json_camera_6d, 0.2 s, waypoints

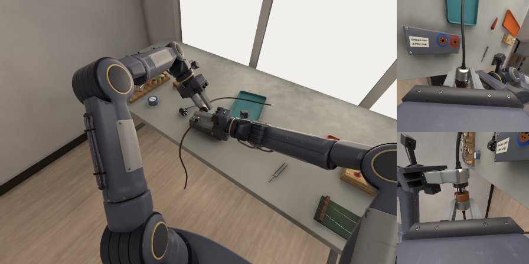R 0 -51 691, -87 -26 42, 13 71 69, 30. L 28 -95 728, 54 74 40, 69 -11 -72, 30. Camera 656, 0 -66 -75
{"right": {"position": [0.000, -0.051, 0.691], "rotation": [0.478, -0.655, 0.585, 0.127, 0.711, 0.692], "gripper": 0.030}, "left": {"position": [0.028, -0.095, 0.728], "rotation": [0.484, -0.663, 0.571, 0.689, -0.114, -0.716], "gripper": 0.030}}

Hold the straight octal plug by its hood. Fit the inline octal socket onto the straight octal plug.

{"right": {"position": [0.000, -0.051, 0.691], "rotation": [0.479, -0.654, 0.586, 0.126, 0.711, 0.691], "gripper": 0.000}, "left": {"position": [0.026, -0.092, 0.726], "rotation": [0.484, -0.663, 0.571, 0.688, -0.115, -0.716], "gripper": 0.000}}
